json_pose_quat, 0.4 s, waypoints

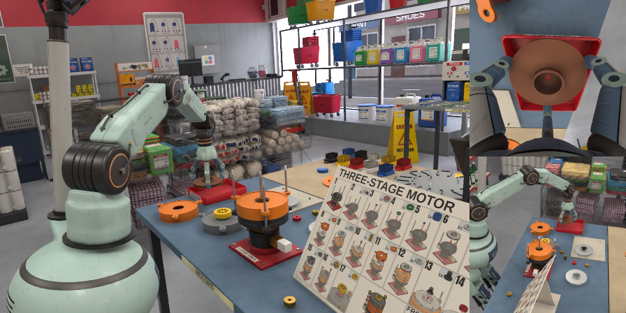R 471 432 875, -1 0 -100, 48 88 0, 116, tips 0 -67 147, 59 33 147, -55 31 147. Base. Camera -186 -898 1327, 50 83 -24, 85 -53 -8
{"arm": {"position": [0.471, 0.432, 0.875], "rotation": [0.003, -0.250, -0.968, 0.001], "gripper": 0.116, "thumb": [0.000, -0.067, 0.147], "index": [0.059, 0.033, 0.147], "middle": [-0.055, 0.031, 0.147]}, "base": [0.000, 0.000, 0.000]}

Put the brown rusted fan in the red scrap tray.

{"arm": {"position": [0.472, 0.432, 0.865], "rotation": [0.003, -0.248, -0.969, 0.000], "gripper": 0.101, "thumb": [0.000, -0.031, 0.145], "index": [0.012, 0.004, 0.139], "middle": [-0.011, 0.006, 0.138]}}
